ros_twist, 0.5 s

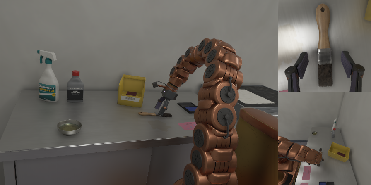R 3 -504 34, 33 -5 -94, -18 -98 -1, 67. Camera 525 430 493, -36 -87 -33, -93 34 14

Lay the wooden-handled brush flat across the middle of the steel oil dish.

twist: {linear: {x: 0.000, y: 0.001, z: -0.022}, angular: {x: 0.00, y: 0.00, z: 0.00}}
gripper: {position: 0.067}
